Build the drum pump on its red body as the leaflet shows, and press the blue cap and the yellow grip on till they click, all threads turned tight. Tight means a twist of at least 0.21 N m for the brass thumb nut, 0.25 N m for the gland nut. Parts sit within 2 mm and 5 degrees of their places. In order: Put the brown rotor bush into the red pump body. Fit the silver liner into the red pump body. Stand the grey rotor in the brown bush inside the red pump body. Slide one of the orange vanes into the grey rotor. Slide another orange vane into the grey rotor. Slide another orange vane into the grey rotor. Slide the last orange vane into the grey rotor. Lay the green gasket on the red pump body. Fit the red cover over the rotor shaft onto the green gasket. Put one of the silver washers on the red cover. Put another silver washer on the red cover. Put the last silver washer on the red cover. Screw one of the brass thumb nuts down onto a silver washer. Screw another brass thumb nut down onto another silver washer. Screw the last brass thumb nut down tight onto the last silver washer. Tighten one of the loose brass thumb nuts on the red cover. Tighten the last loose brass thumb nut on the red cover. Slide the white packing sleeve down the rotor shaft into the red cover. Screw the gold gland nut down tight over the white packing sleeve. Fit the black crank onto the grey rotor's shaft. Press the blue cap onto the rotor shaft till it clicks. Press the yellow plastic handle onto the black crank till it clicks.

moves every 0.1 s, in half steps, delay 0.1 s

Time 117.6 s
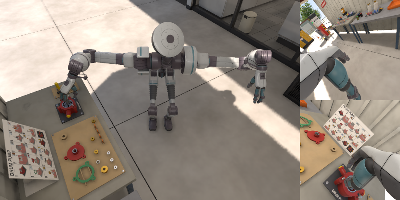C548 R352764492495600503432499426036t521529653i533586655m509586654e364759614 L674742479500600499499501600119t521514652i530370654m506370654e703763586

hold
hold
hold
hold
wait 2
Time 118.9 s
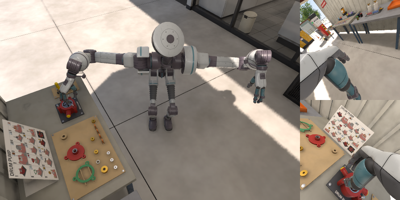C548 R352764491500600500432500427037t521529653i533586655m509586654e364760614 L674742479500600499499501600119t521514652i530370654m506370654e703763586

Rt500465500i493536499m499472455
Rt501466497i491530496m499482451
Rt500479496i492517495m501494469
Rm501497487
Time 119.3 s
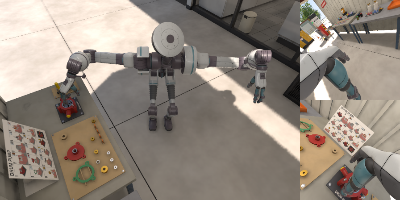C548 R352764491500600500432500427075t521495654i527623655m507557611e364760614 L674742479500600499499501600119t521514652i530370654m506370654e703763586

Rt500497499m501498492
Ri499503499
hold
R504502499500502502500t500509502i500496501
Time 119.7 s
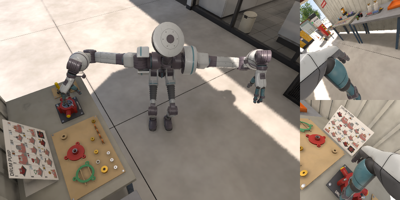C548 R352764491500600500432500427084t521486652i522626654m509555594e364760614 L674742479500600499499501600119t521514652i530370654m506370654e703763586

R509504493t500512501i500490501
R516508486502504502500t500514501i500490501
R524514480503506505500t500512500i500492500
R531518475505508507500t500511500i500492500
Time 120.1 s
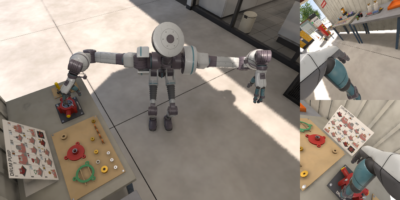C548 R354765490499600501430500428068t522498653i522618655m509555593e363759613 L674742479500600499499501600119t521514652i530370654m506370654e703763586

R535518469505510507500t500511500i500490500
R540520468505510509500t500511500i500489500
R540522466505510509500t500511500i500489500
R540522466505510507500t500510500i500489500
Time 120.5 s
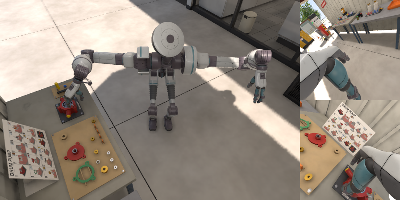C548 R361769484493600504426498433050t522511653i522607655m509555593e361755606 L674742479500600499499501600119t521514652i530370654m506370654e703763586

R540522466505510507500t500510500i500489500
R540522466505510509500t500509500i500489500
R540522466505510509500t500509500i501489500
R540522466507510507500t500509500i501489500
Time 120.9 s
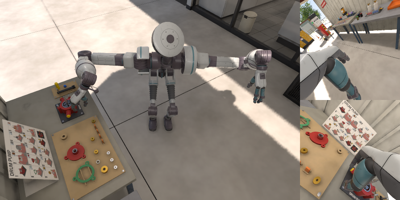C548 R370774477488599508421496439031t522523653i522594655m509555593e359751594 L674742479500600499499501600119t521514652i530370654m506370654e703763586

R540522466507510507500t500509500i501489500
R540522466505510509500t500510500i501489500
R540522468505510509500t500509500i501495500
R540522468505510507500t500504500i501496500
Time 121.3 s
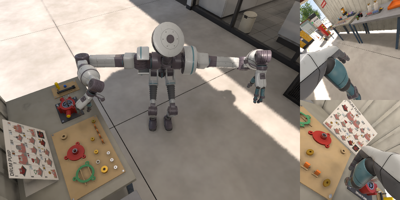C548 R378779469483598514417493445014t522533653i523580655m509555593e358748579 L674742479500600499499501600119t521514652i530370654m506370654e703763586

R540520466505510507500i500499500
R533518471505508507500t500506498i501491498m500500499
R521514481503506505500t500501500i500499500m500500501
R514508488502504502500t500506498i501494498m500500499e505490472 Le500500498
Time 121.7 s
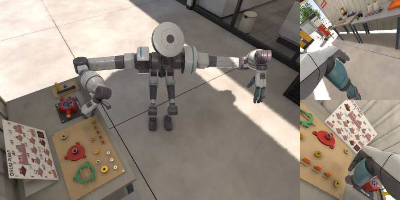C548 R386783463479596518413490451006t522539653i524576655m509555593e359746563 L674742479500600499499501600119t521514652i530370654m506370654e703763586

R514506490502502502500t499499501i499504501m500500501e504484474
R514506490502502502500t500499501e506478479 Le500498500
R514510490502504502500e506472477 Le500500498
R517508485502504502500t500499500e509468471
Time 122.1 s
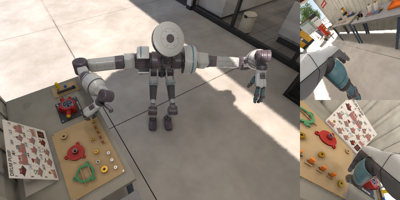C548 R389785461477595520412489453004t521541653i524575655m509555593e360743557 L674742479500600499499501600119t521514652i530370654m506370654e703763586

R517506485503504505500e512464465
R514506488501504504500e509474473
R509506493
R503502496500502500500
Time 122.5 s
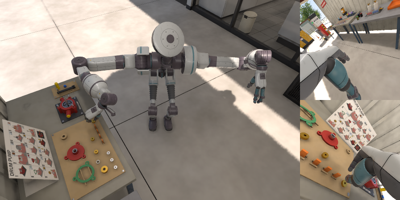C548 R393787458475594522411487456005t521540653i524576655m509555593e362737551 L674742479500600499499501600119t521514652i530370654m506370654e703763586

hold
R500500500
hold
R503504496
R506516489
